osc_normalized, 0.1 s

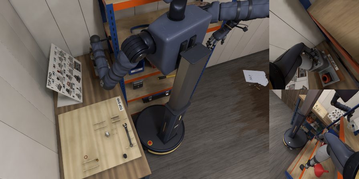R 17 -467 242, 0 0 -100, 13 99 0, 96, tips 15 -12 123, 21 106 124, 4 106 125, -13 107 122, -28 104 102. L 560 223 191, 1 0 -100, -96 28 -1, 3, tips 15 -35 124, 23 -52 124, 6 -56 125, -10 -43 56, -22 -42 51. Base. Camera -430 560 1135, 47 -30 -83, -59 -81 -4

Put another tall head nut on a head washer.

[0.000, 0.000, 0.000, 0.000, 0.000, 0.000, -1.00, 0.000, 0.000, 0.000, 0.000, 0.000, 0.000, 0.000, 0.000, 0.000, 0.000, 0.000, 0.000, 0.000, 0.000, 0.000, -0.004, 0.005, 0.000, -0.001, 0.001, -0.250, 1.00, 0.000, 0.000, 0.000, 0.000, 0.000, 0.000, 0.000, 0.000, 0.000, 0.000, 0.000, 0.000, 0.000, 0.000, 0.000, 0.000, 0.000, 0.000]
